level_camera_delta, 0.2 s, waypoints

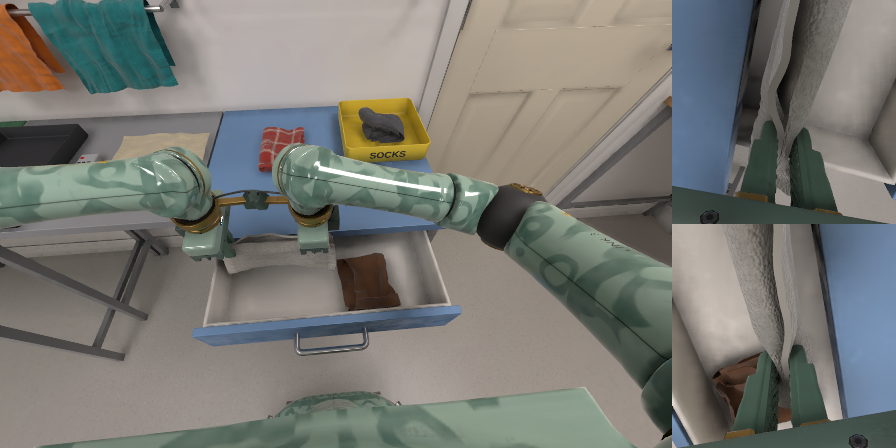R -41 449 265, -2 100 9, -8 -9 99, 10. L -212 448 253, 0 100 9, 9 9 -99, 11. Base. Head -5 55. Camera 1281, 0 82 57, 100 0 0

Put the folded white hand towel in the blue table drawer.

R501508499501500500496 L500508500500500500495 B500500500
